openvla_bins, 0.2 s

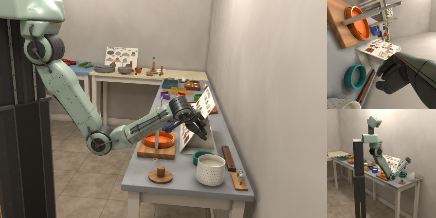R 174 116 1294, 60 71 38, -8 -41 91, 14, tips 19 39 149, 31 72 150, 8 72 150, -13 48 80. Base. Camera 632, 5 -96 -29

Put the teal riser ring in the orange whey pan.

130 141 139 121 105 119 31 128 128 128 128 128 128 128 128 128 128 128 128 128 128 128
